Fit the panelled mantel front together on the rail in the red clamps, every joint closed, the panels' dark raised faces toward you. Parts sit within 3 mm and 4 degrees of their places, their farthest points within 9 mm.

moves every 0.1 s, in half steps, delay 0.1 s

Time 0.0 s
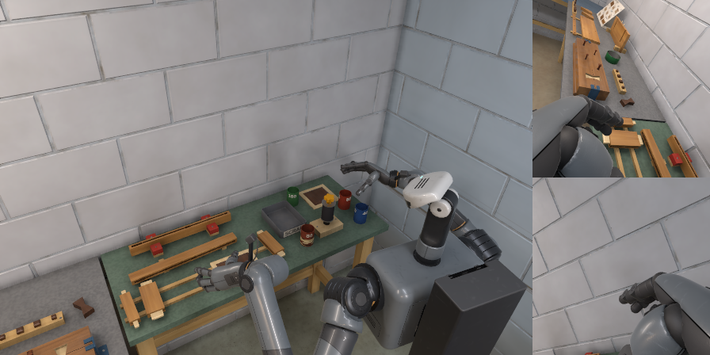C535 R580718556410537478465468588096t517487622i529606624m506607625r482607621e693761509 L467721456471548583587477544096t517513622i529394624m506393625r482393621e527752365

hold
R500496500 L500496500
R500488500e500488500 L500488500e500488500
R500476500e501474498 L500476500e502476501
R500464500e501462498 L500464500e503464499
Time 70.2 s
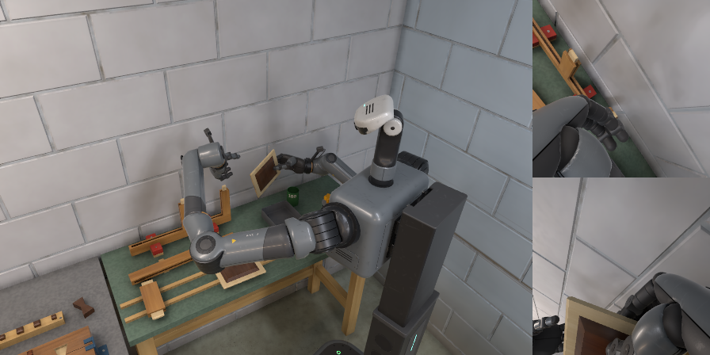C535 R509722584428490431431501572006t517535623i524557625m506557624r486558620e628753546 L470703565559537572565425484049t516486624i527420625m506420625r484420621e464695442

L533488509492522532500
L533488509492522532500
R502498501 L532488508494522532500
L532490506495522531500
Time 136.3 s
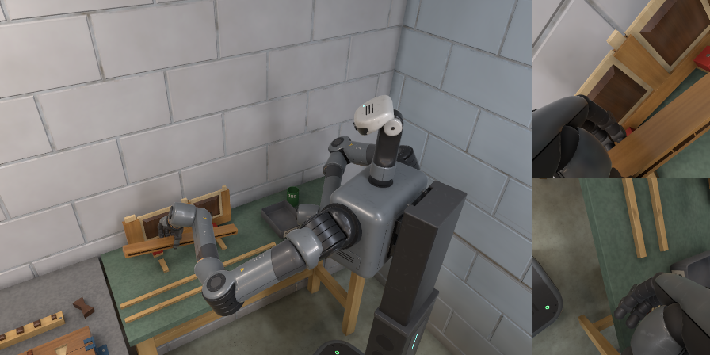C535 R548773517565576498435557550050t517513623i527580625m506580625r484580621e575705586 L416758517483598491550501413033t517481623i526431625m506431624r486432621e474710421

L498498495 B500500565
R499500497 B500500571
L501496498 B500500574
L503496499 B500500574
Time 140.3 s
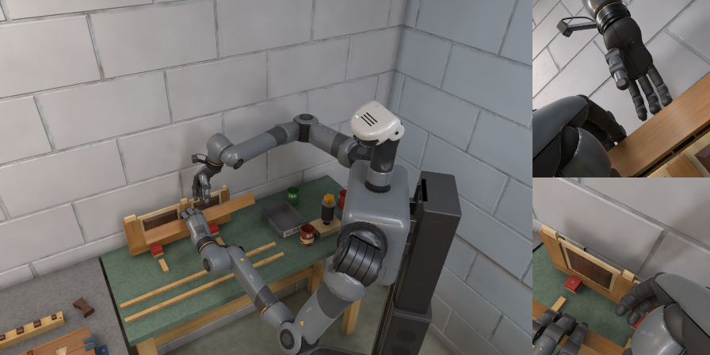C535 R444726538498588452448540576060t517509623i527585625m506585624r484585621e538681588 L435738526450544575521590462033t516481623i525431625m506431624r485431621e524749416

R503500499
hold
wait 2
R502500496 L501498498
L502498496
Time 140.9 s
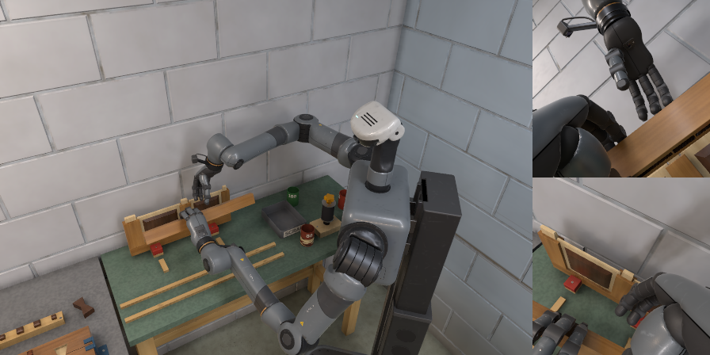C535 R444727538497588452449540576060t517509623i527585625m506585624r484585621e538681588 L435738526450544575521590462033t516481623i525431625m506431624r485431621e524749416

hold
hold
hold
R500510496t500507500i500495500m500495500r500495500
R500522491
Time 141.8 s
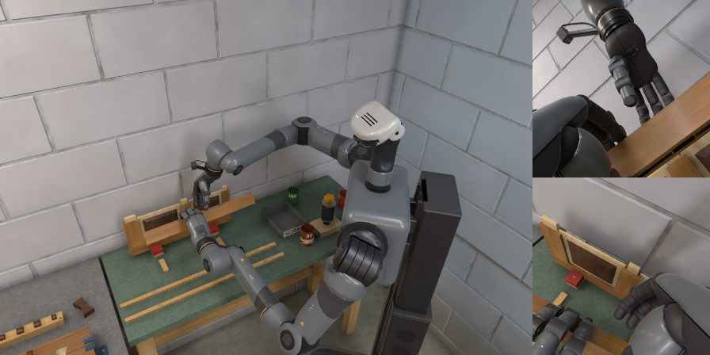C535 R444732535499588452449541576046t517516623i526578625m506578625r485579621e536684587 L435738525450544575521590462033t516481623i525431625m506431624r485431621e524749416

R500526487t500503500i500495500m500495500r500494500
R500524487t500504500i500495500m500495500r501494500
R501520487t500504500i500495500m500495500r501494500
R501516489t500504500i500495500m500495500r501494500
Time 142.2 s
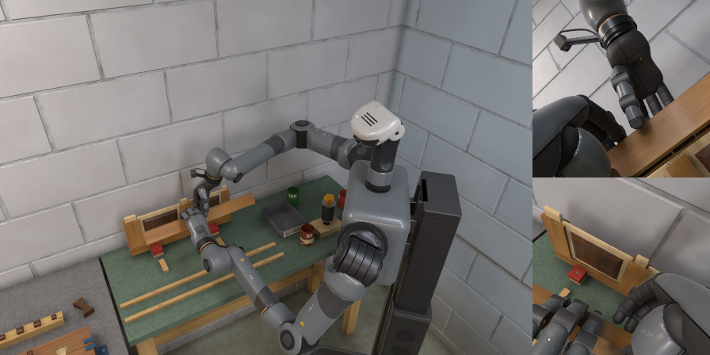C535 R444738533499588452449541576036t517519623i526572625m506572625r485571621e535687586 L435738525450544575521590462033t516481623i525431625m506431624r485431621e524749416

R501510494t500504500i500495500m500495500r501494500
Rt500504500i500495500m500495500r501494500
Rt500504500i500495500m500495500r501494499
Rt500504500i500495500m500495500r500499499
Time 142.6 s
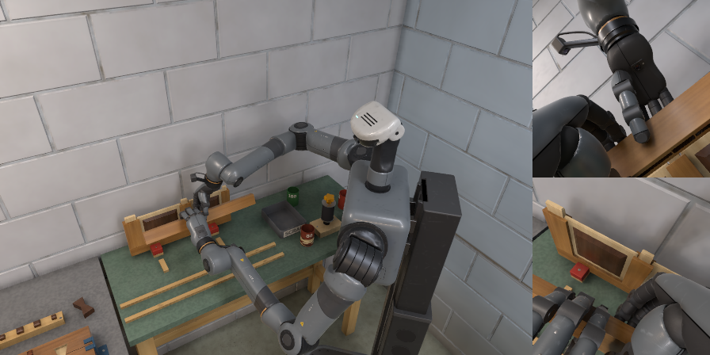C535 R444741531498588452449541576025t517524624i525566625m506566625r486564622e534688585 L435738525450544575521590462033t516481623i525432625m506431624r485431621e524749416

Rt500505500i500499500m500495500
Rt500505500i500501500m500500499
Rt500508498i499494498m500497498
Rt502522492i499484494m500492496r500498499
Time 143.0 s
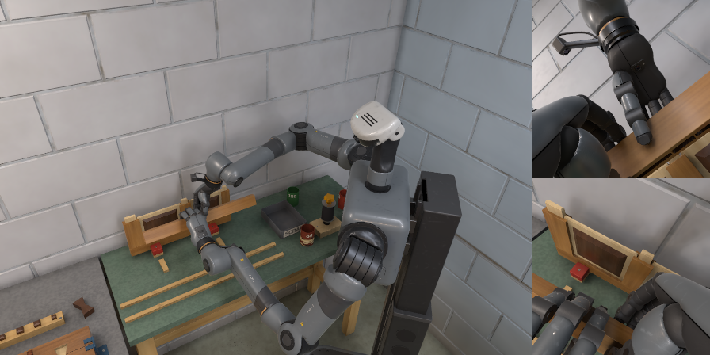C535 R444741531499588452449541576020t517528624i525564625m506563625r486563621e534688585 L435738525450544575521590462033t516481623i525432625m506431624r485431621e524749416

Rt504535484i498476490m500486494r500495499
Rt505537482i498475490m500486494r500495498
Rm500485494
Rt506537482r500495499
R499498502i498475489r500496499 Lt504468491i499518494m500510497r500505499
R489492510504502502500r500495499 L501500498t501489498i500506498m500503499r500502500
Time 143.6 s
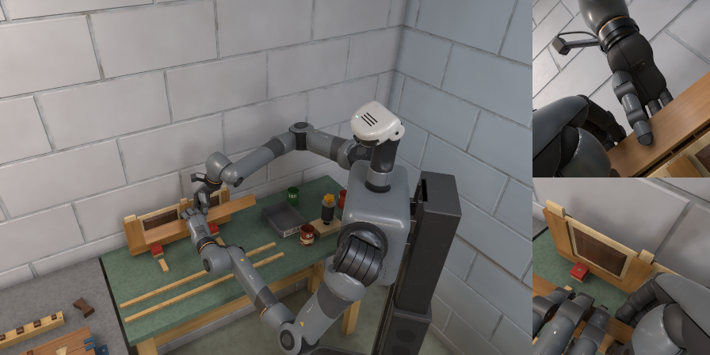C535 R444741531498588452449541576016t517530623i525562625m506562625r486562620e534688585 L435738525450544575522590462033t516481623i525432625m506431624r485431621e524749416

R474484523506502505500 Lt500501500i500499500m500499500r500499500
R453472544513504510500 Li500499500m500499500
R437464561519504515500t508539481i498479490m500487494r500494498e483476488 L504502495t500502500i500501500m500499500r500498500
R426456570523506517500 L510500483t500503499i500503499m500499499r500497500e510500483
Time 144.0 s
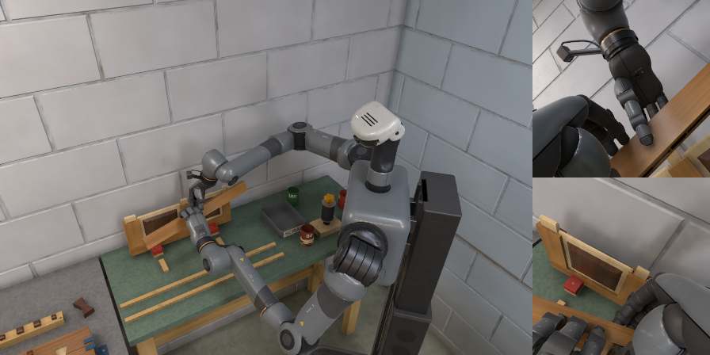C535 R437738538494591458448533579016t514529623i525560624m506561624r486563621e533687584 L435737525450543575521590462039t516482623i526426625m506427625r485430621e524749416

R430462571527506517500 L515486472t500505500i500497500m500496500r499494500
R435468565530506516500 L519476463t500507500i501490500m500490500r499489500
R444480560529506513500 L516480455500498500500t500509500i501487500m500486500r499487499
R457494546524506511500 L504488449497494497500t501506500i501490500m500490500
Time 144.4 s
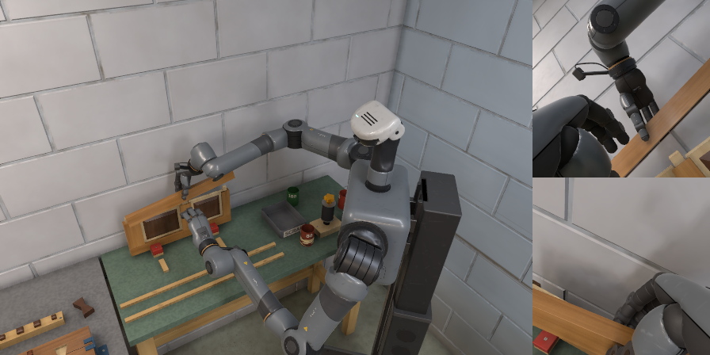C535 R422732553483596477449511585016t516529623i525561624m506561625r486562620e528683579 L439735519450544575522590462050t516488623i526422625m506421625r485421622e526749411

R472506531516504509500 L489506451493492490500
R487506514508502506500 L486522474493494490500m500499500
R497502505t508539481 L488528497494496493500
L493520506
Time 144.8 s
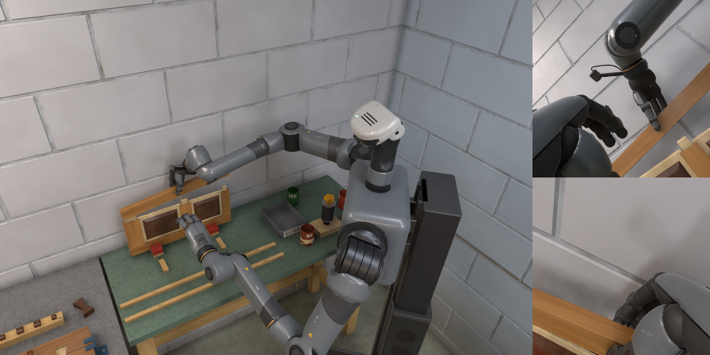C535 R416733559477597487451500587016t516529623i525561624m506561625r486562620e525684576 L437737511449549571528587460062t517493623i527415625m506414625r484414621e529749405

R502498501 L498506504
hold
hold
R499498502495498502500
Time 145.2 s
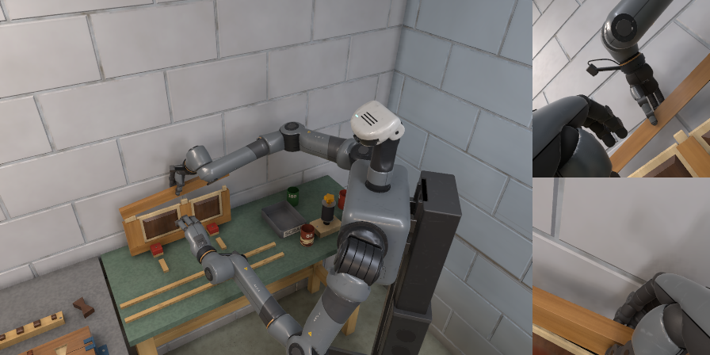C535 R416733559477596487451500587016t516529623i525561624m506561625r486562620e525684576 L436739512449551570529586459062t517493623i527415625m506414625r484414621e529749407

R499500506489496506500
R499502513480494511500
R498504514474492514500
R498504514471492515500
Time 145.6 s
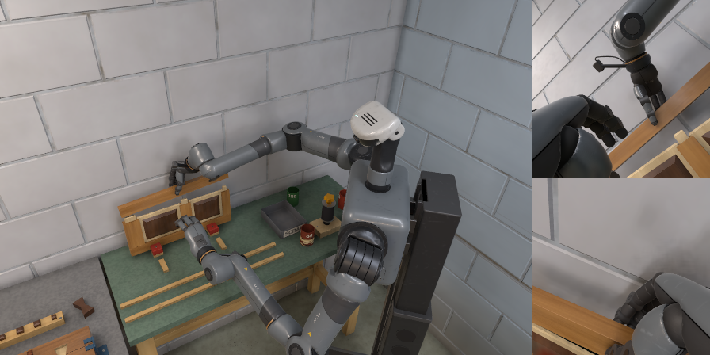C535 R415733560472593476448507585016t517529623i525561624m506561625r486561620e528685579 L436739512449551570529586459062t517493623i527415625m506414625r484414621e529749407

R498504514473494516500
R498504510479496512500
R499506506489496506500
R499504502495498502500
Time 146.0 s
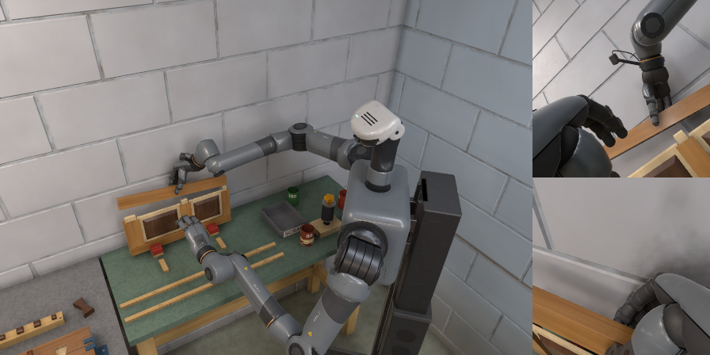C535 R414734562465584459443516581016t517529623i525561624m506561625r486561620e534689585 L436739512449551570529586459062t517493623i527415625m506414625r484414621e529749407

hold
hold
hold
R501494498496500498500
R501490498495500497500
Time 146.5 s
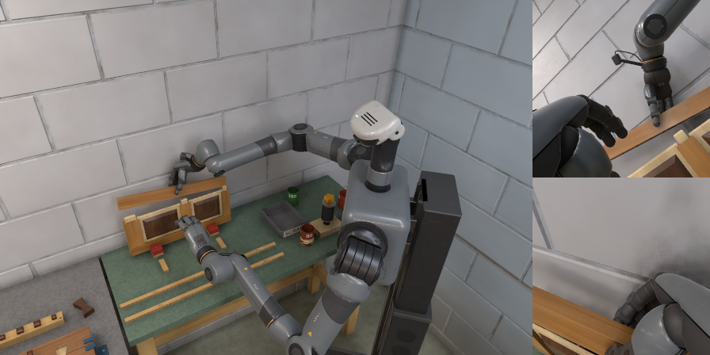C535 R414735562465583458443517580016t517529623i525561624m506561625r486561620e534689585 L436739512449551570529586459062t517493623i527415625m506414625r484414621e529749407

hold
R500496500498500499500
hold
hold
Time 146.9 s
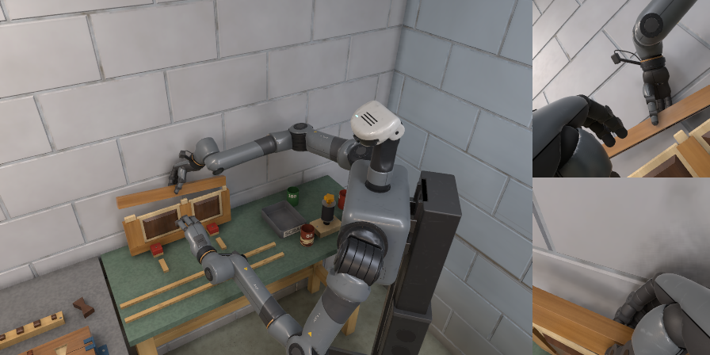C535 R414734562466583455443520580016t517529623i525561624m506561625r486561620e534689585 L436739512449551570529586459062t517493623i527415625m506414625r484414621e529749407

R502496501504500495500
R501496498508500493500
R503498493518504495500
R508502488527506499500
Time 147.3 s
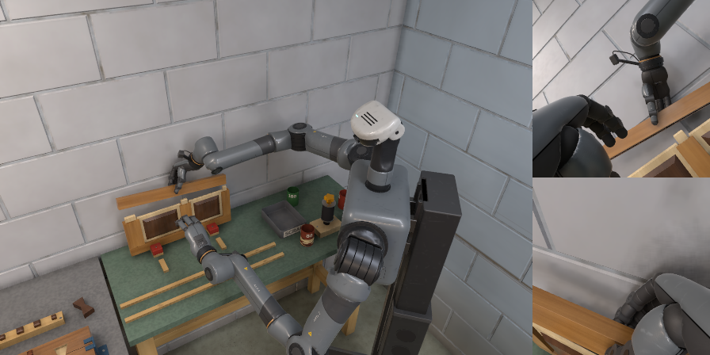C535 R414734562468585457443520580016t517529623i525561624m506561625r486561620e533688584 L436739512449551570529586459062t517493623i527415625m506414625r484414621e529749407

R508504486529506504500e494494495
R508506486526506505500
R507504490520506505500
R506502492514504504500
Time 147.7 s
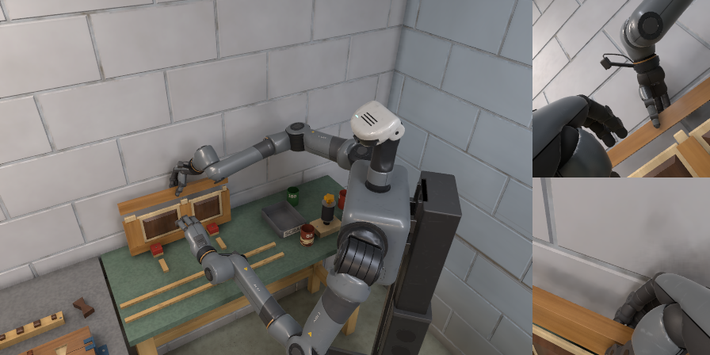C535 R416735560466591476447502585016t517529623i525561624m506561625r486561620e531687582 L436739512449551570529586459062t517493623i527415625m506414625r484414621e529749407

Rt508539481i498477490
R503500499502500501500
hold
hold
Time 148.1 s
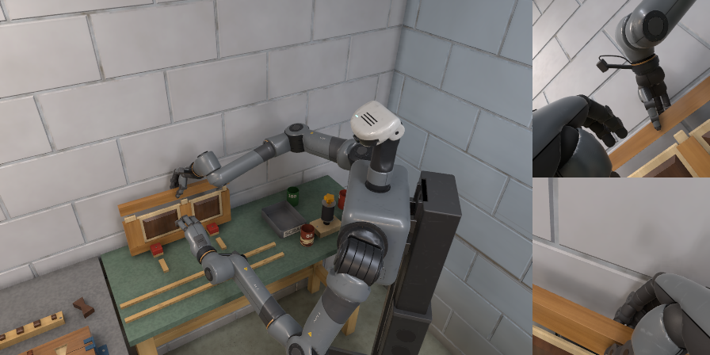C535 R416736560464592483449496586016t518529623i525562624m506561624r486560620e531688582 L436739512449551570529586459062t517493623i527415625m506414625r484414621e529749407

R500502500500498500500
R500506500500496500500
R502510501500496500500
R502508501500496500500
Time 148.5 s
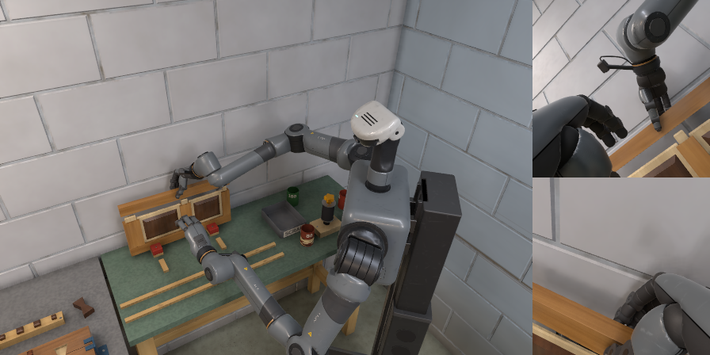C535 R416737559464592482447496585016t518529623i525562625m506561624r486560620e531688582 L436739512449551570529586459062t517493623i527415625m506414625r484414621e529749407

hold
hold
hold
R502500501
R502502501499498502500
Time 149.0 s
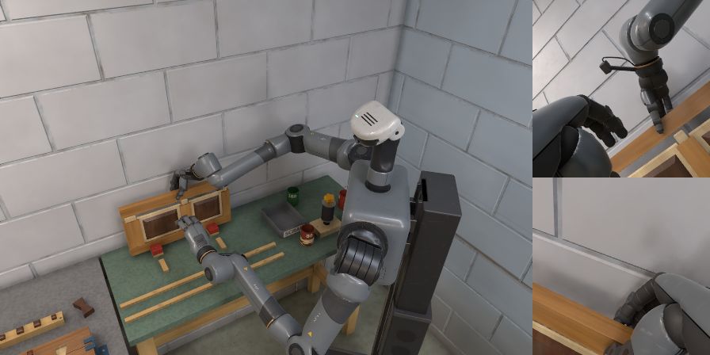C535 R416738560464592481446496584016t518529623i525562625m506561624r486560620e531689582 L436739512449551570529586459062t517493623i527415625m506414625r484414621e529749407

R502502501
hold
hold
R499500497
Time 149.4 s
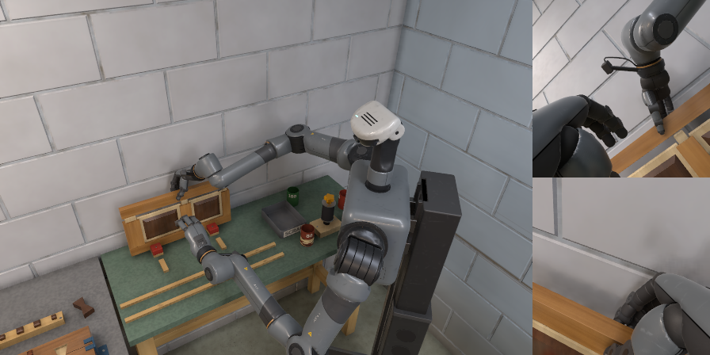C535 R416739560464591481445496583016t518529623i525562625m506561624r486560620e532689583 L436739512449551570529586459062t517493623i527415625m506414625r484414621e529749407

R499504497502498501500
R500508500
R502508501
R502510501t505539481
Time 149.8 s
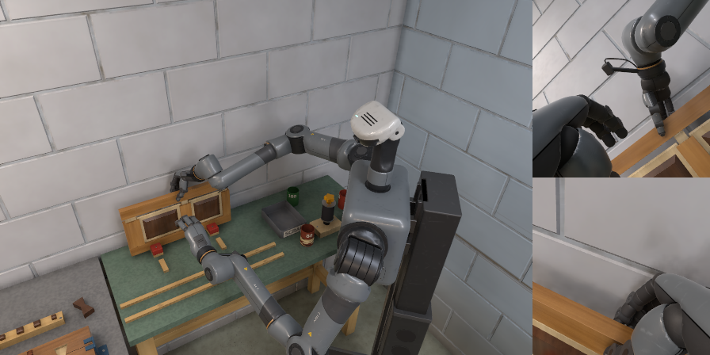C535 R416740560464591481444495583016t518529623i525562625m506561624r486560620e532690582 L436739512449551570529586459062t517493623i527415625m506414625r484414621e529749407

R500512500
R500508500
hold
hold
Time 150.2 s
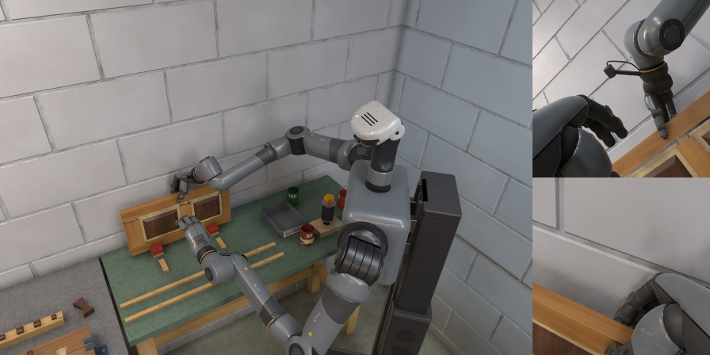C535 R416742560464591481444495583015t518529623i525562625m506561624r486560620e532691582 L436739512449551570529586459062t517493623i527415625m506414625r484414621e529749407

R500506500
R500514500
R502520501
R499522502
R500520500
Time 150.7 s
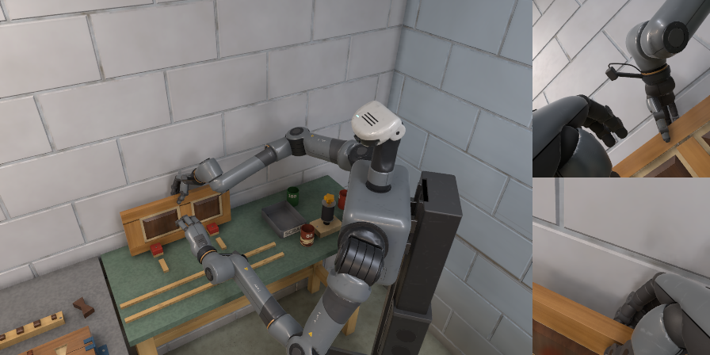C535 R416744560464591481444495583015t518529623i525562625m506561624r486560620e532692582 L436739512449550570529586459062t517493623i527415625m506414625r484414621e529749407

R501520498
R500526500
R499532502499500497500e499506497
Re499506497
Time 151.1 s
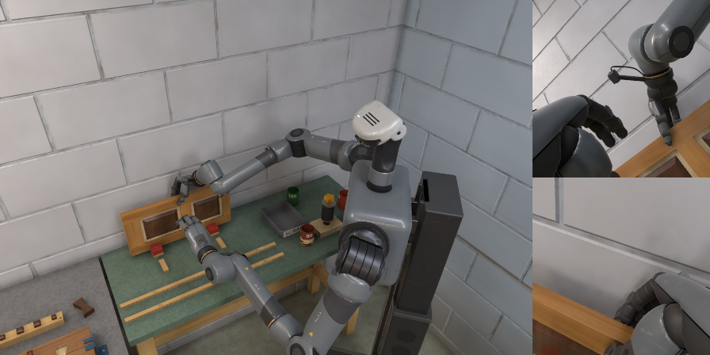C535 R416745560462591481444494583015t518530623i525562625m506561624r486560620e532693582 L437738512449550570529586459062t517493623i527415625m506414625r484414621e529749407

R499530502
R499524502
R499516502
R499508502
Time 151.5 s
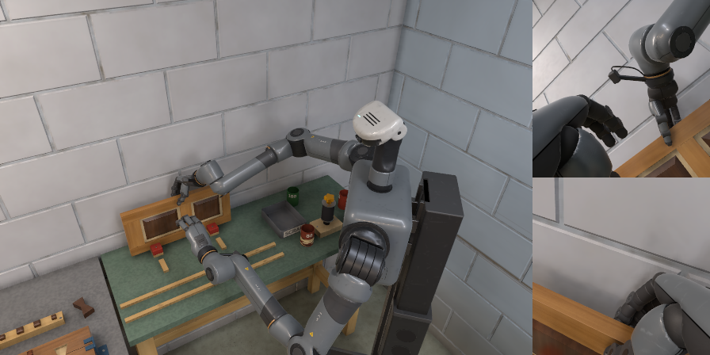C535 R416745560462591481444494583015t518530623i525562625m506561624r486560620e532693582 L437739512449550570529586459062t517493623i527415625m506414625r484414621e529749407

R499504502
R500502500
hold
hold
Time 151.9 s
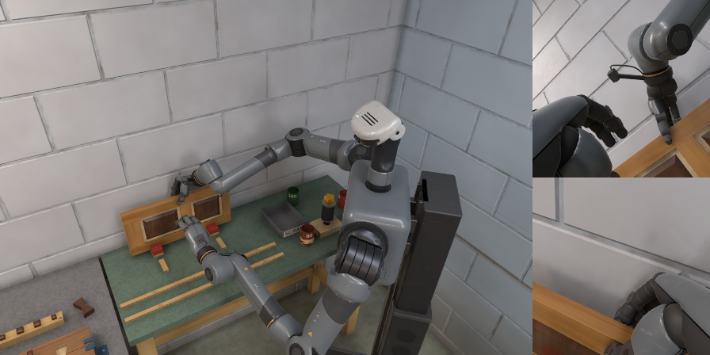C535 R416745560464591481444495583015t518530623i525562625m506561624r486560620e532693582 L436739512449550570529586459062t517493623i527415625m506414625r484414621e529749407

R501502498t502521493i499488496m500494498r500498500
R502500496t501500500i500499500m500499500r500499500
R502500496500500500500t500499500i500501500m500501500r500501500
R502498496t500499500i500501500m500501500r500502500
R501486498t500499500i500502500m500502500r500503500
R501470498t500498499i500502499m500502499r500503500
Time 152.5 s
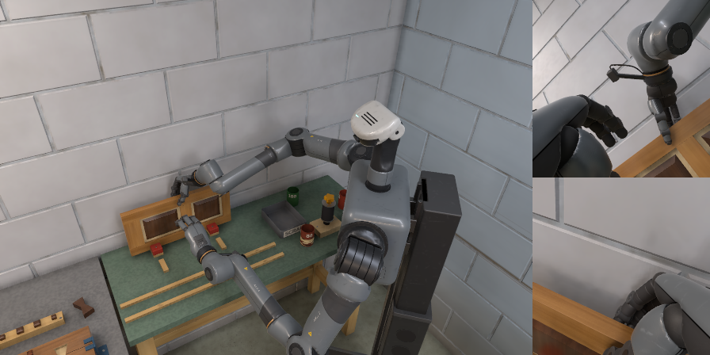C535 R416745559464591481445495583020t518527623i525564625m506563625r486562620e532693582 L436739512449551570529586459062t517493623i527415625m506414625r484414621e529749407

R502458496t499493499i501508499m500508499r499508500e502478505
R503452495502500501500t499489500i501512500m500513500r499512500e500474504
R508448488503500503500t499488500i501512500m500514500r499513501e504476506
R517446477505500504500t500493501m500509500r499510500e507478510 Le500500500
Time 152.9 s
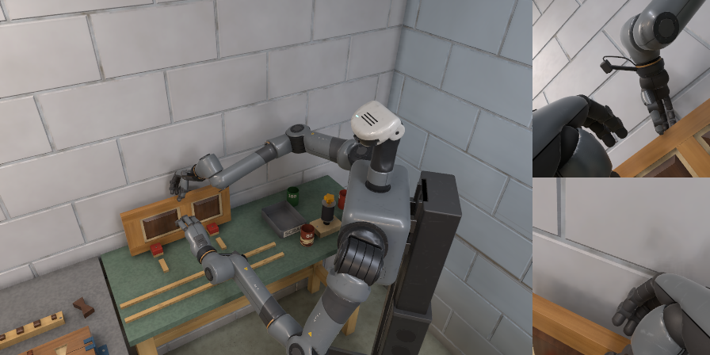C535 R416737559463591481444495583035t517521623i526572624m506571624r485570620e532689583 L436739512449551570529586459062t517493623i527415625m506414625r484414621e529749407

R537452462509500509500e513482515
R556458451517500512500r500502500e517490516
R567472449519500511500e517490516
R570492457520500509500 Le500504500
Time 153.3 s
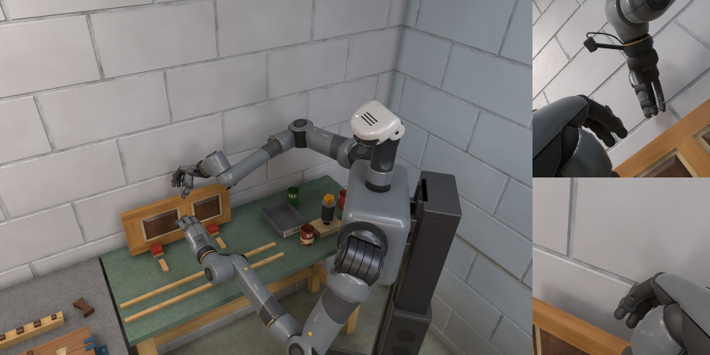C535 R423727552458590488445485582050t517514624i527579624m506580624r484580621e535685586 L436739512449550570529586459062t517493623i527415625m506414625r484414621e529749407

R555502472517500506500
R536502484513500506500
R519506493
R506502496
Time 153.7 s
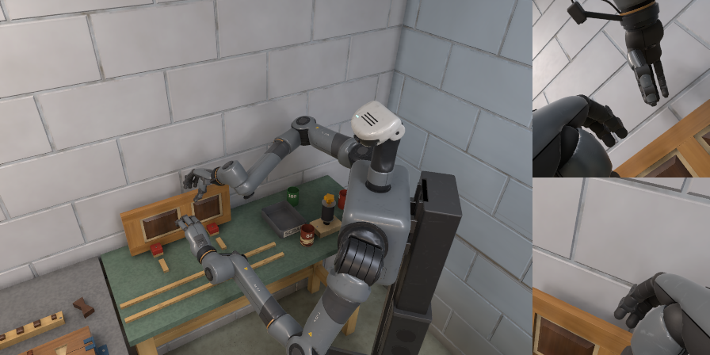C535 R435725545452588499446471579050t517514624i527579624m506580624r484580621e537684588 L436739512449551570529586459062t517493623i527415625m506414625r484414621e529749407

R501500498501500498500
hold
R500500500
hold
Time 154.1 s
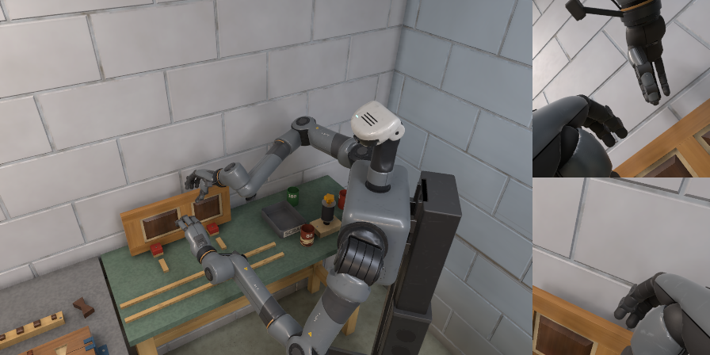C535 R436725545452588500446471579050t517514624i527579624m506580624r484580621e537684588 L436739512449551570529586459062t517493623i527415625m506414625r484414621e529749407

hold
hold
hold
hold
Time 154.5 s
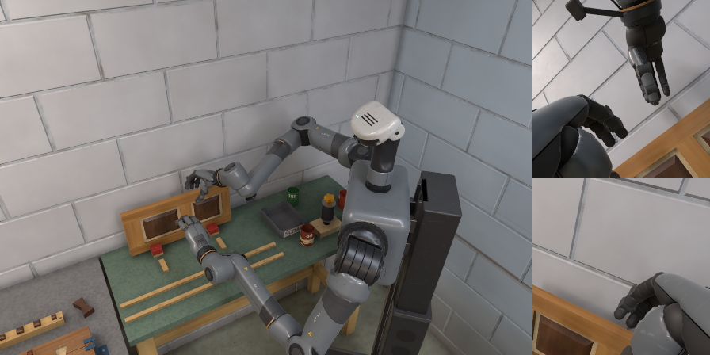C535 R436726545452588500446471579050t517514624i527579624m506580624r484580621e537684588 L436739512449551570529586459062t517493623i527415625m506414625r484414621e529749407

hold
hold
hold
hold
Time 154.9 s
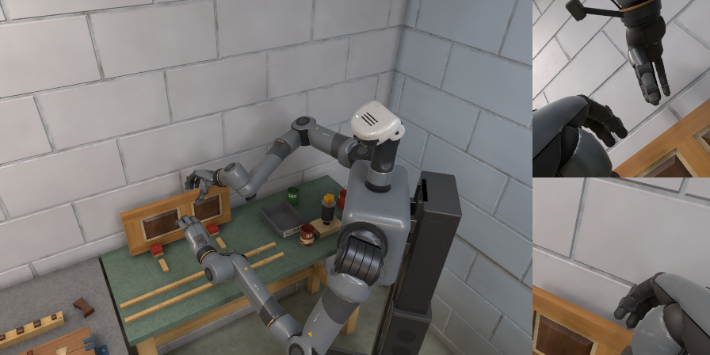C535 R436726545452588500446471579050t517514624i527579624m506580624r484580621e537684588 L436739512449551570529586459062t517493623i527415625m506414625r484414621e529749407

done
